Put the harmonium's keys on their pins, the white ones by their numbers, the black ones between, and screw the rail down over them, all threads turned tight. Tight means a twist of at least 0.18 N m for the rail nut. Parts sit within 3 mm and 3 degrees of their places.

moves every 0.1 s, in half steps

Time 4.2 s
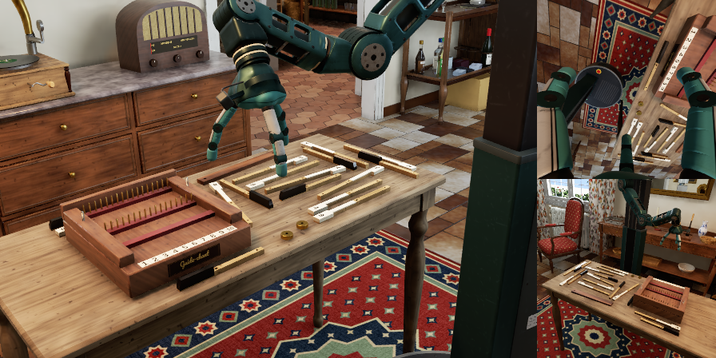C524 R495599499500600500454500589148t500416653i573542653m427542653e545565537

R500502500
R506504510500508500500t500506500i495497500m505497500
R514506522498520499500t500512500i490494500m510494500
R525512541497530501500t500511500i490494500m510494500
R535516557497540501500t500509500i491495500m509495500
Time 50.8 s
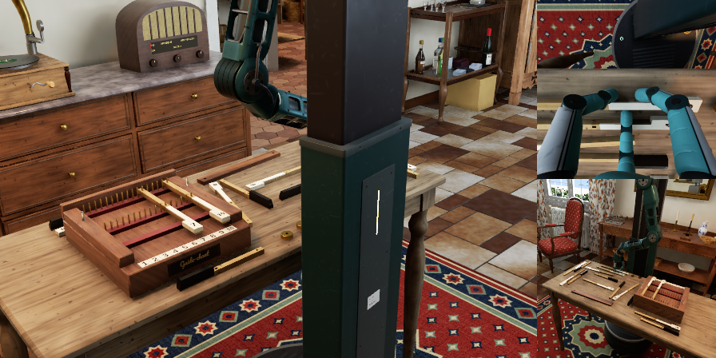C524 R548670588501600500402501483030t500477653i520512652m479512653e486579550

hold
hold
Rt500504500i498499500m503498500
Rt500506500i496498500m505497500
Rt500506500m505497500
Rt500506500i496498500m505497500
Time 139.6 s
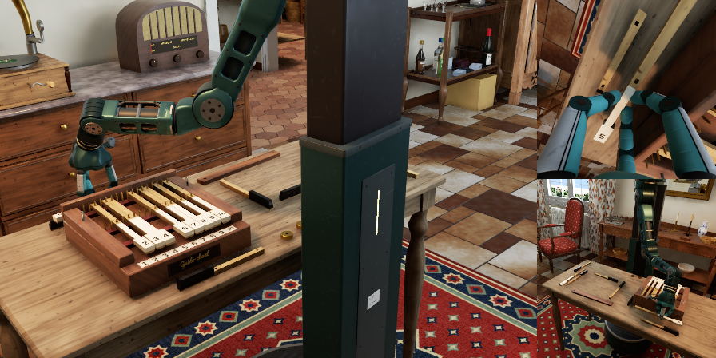C524 R391658581499600500566501425017t500482653i513508652m485508652e470597567

hold
hold
hold
R500478500
R498452499501502498500
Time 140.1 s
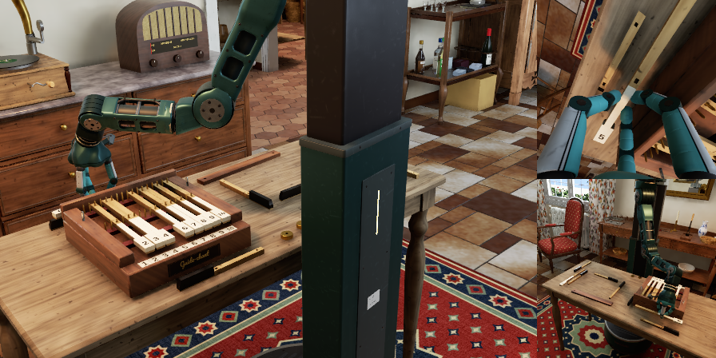C524 R391655581499600500566501425016t500482653i513508652m486508652e470597567

R495438496502514496500
R493438492503528495500
R487450485503548495500
R484466479503566495500
R481480475502576496500
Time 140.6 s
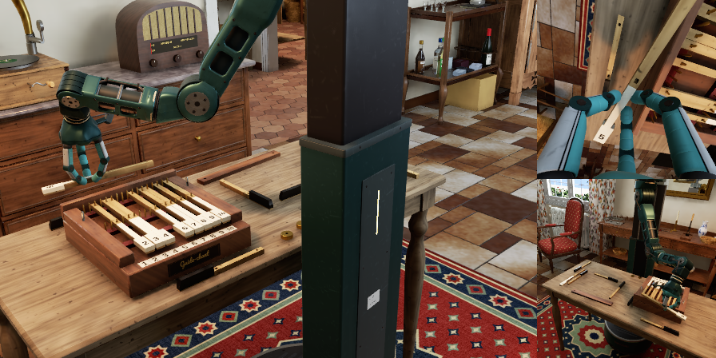C524 R390642579502600502544500410016t500482653i513508652m486508652e460592564

R479486474500578500500
R480492473501576503500
R482496473501576503500
R482500473501576503500
R484502472501576503500
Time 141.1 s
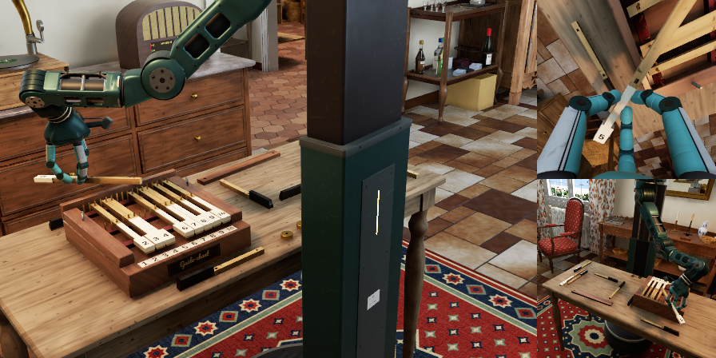C524 R384639571502600500469501405016t500482653i513508652m486508652e443577560

R487502472500576504500
R489502472497578505500
R491502473497578507500
R493502474496578509500
R497502474496576509500
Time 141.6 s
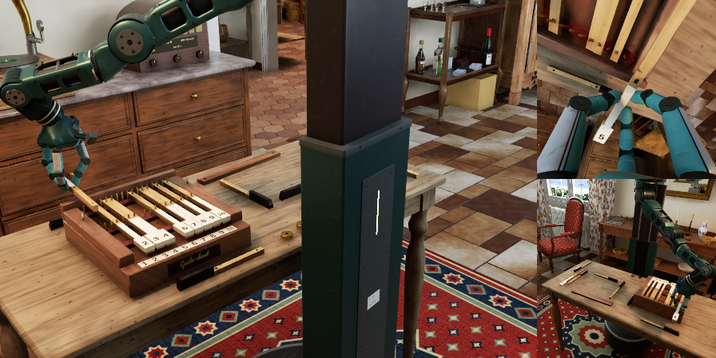C524 R381639563495600499415496448016t500482653i513508652m486508652e430558560

R497502474497576507500e491482509
R498502472496578505500e484472506
R498500472497578501500e485468508
R501500474497578496500e497498510
R503500475496578494500e508524511
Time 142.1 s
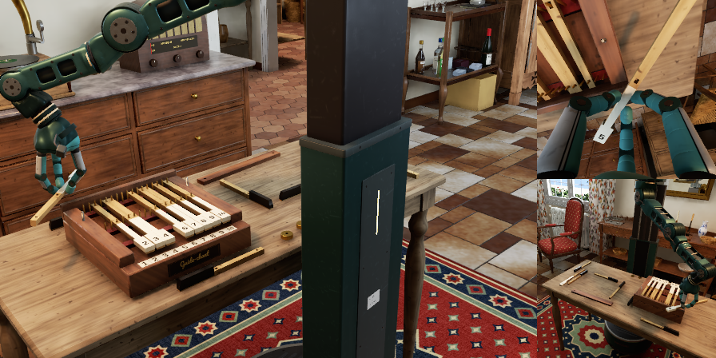C524 R381638556492600501402492516016t500482653i513508652m486508652e428554562

R507502477498576490500e519534511
R509502478498576490500e523546511
R513504477498576490500e537568511
R521506479498576490500
R530506484498568495500
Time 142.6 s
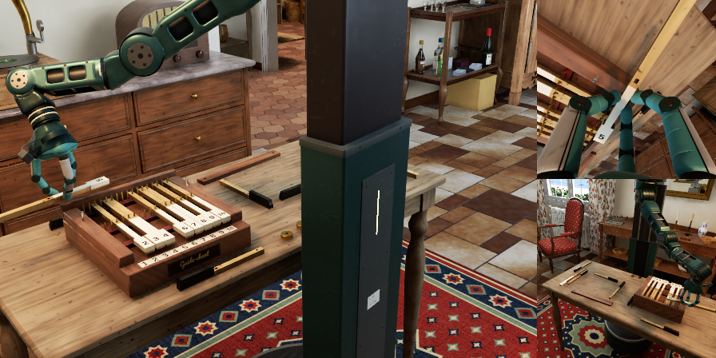C524 R384639550502600502435500576016t500482653i513508652m486508652e436569564

R537504487500562500500
R549502490502560501500
R560500491501564503500
R571498492501566503500
R576498495501566503500
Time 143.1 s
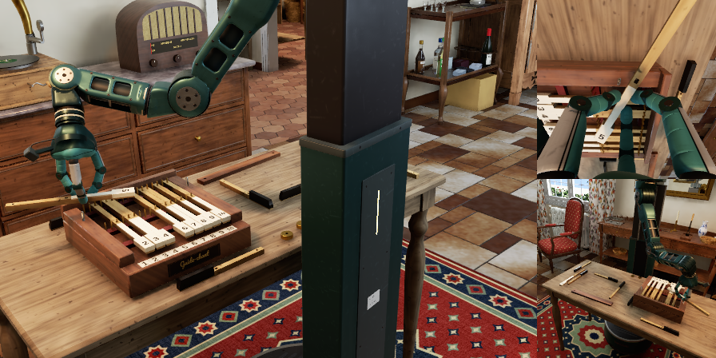C524 R398638546502600501487500599016t500482653i513508652m486508652e460592565

R578498495501564503500
R580500496499564502500
R580500496499564502500
R580500496497564501500
R579502498496562500500
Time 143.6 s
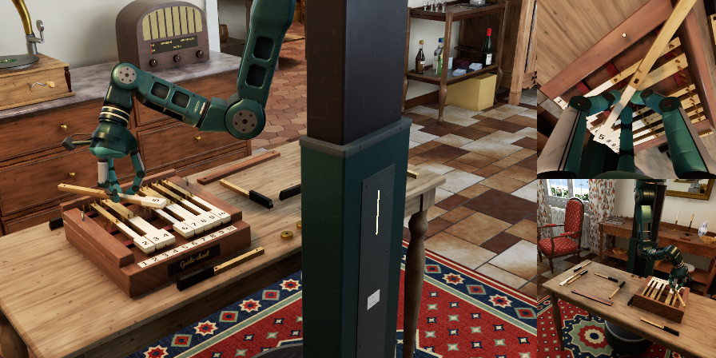C524 R419638545500600499544501590016t500482653i513508652m486508652e489604565

R574506498495560502500
R563510499493552501500m501498499
R549516499493542501500m501498499
R530524501495528502500i499499500m501498500
R513536500497514501500i499499500m501498500
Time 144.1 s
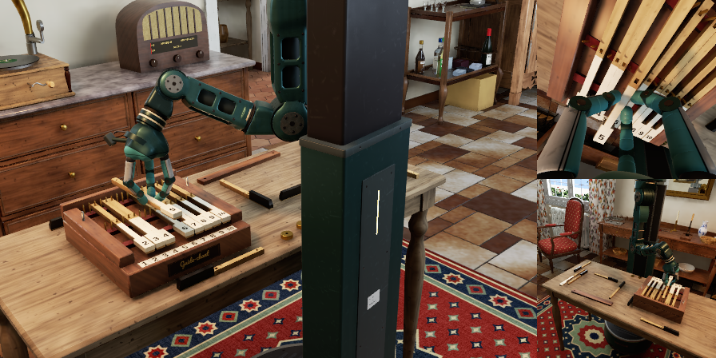C524 R434640544498600494576506564016t500482653i513508652m486508652e512606567

R501532498i499499499m501498499
R498518499i499498499m501498499
hold
Rm501498499
Rm501498499
R502504501502498501500m501498499
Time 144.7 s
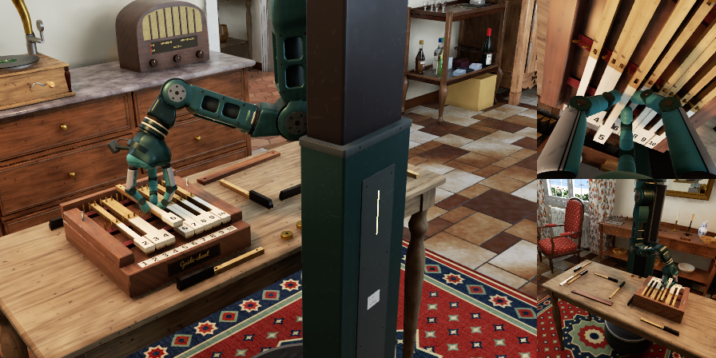C524 R434645544497600493579506561016t500482653i513508652m486508652e513606567

R502508501504498502500m501498500
R502510501m500498500
R502510501m501498500
R500508500m501498499
R500510500m501498499
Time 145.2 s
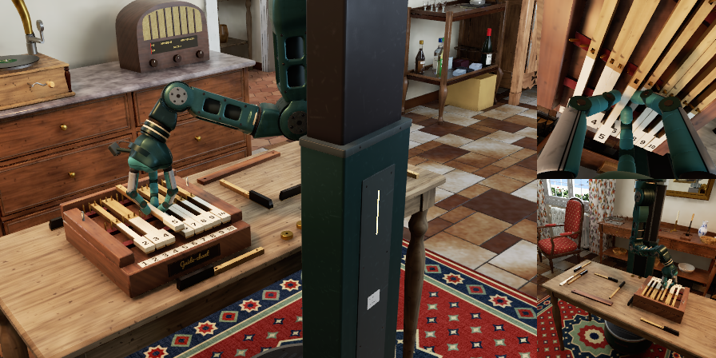C524 R435646545497600495578506562016t500482653i513508652m486508652e514606568

R500514500
R500518500m501498499
R500516500m501498499
Rm501498499
Rm501498500
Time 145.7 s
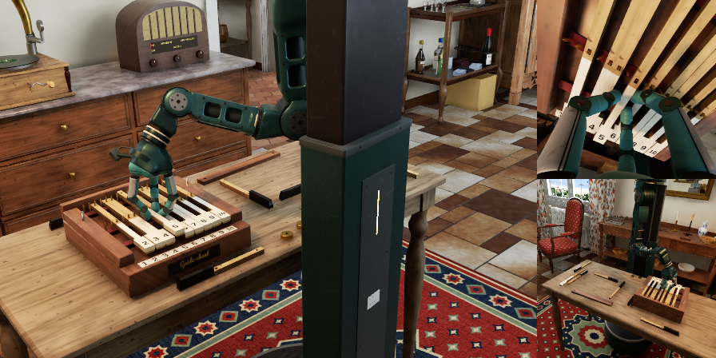C524 R435649544497600495578506562016t500482653i513508652m486508652e515606568

R500502500m501498500
Rm501498499
Rt500502499i500499500m500499500
Rt500501500
Rt500499500i501501500m499501500
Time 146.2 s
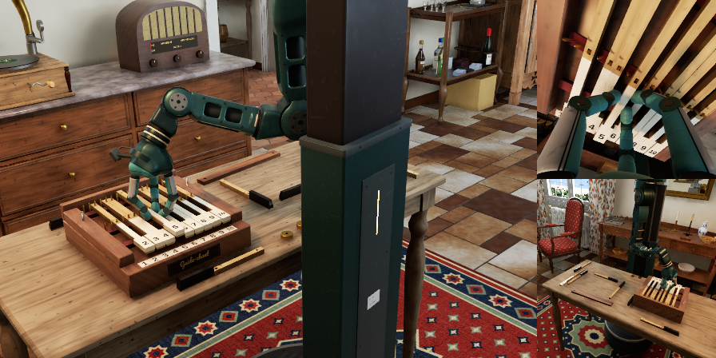C524 R435649544497600495578506562017t500482653i513508653m485508652e515606568

Rt500498500i502501500m498501500
Rt500498500i503501500m497501500
Rt500497500i503502500m497502500
Rt500496499i505503500m496502500
hold
